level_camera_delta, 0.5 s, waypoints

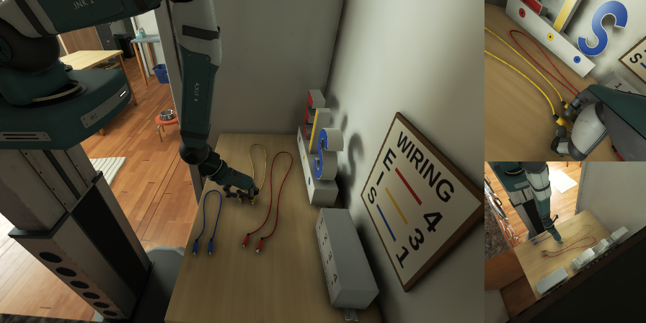R -18 537 492, 0 100 8, 99 0 -10, 11, tips 17 28 107, 18 66 108, 6 43 75. Base. Camera 541, -2 62 79, 100 3 0

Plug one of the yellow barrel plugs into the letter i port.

R500509501500500500501t500500499i500500500m499500500 B500500501
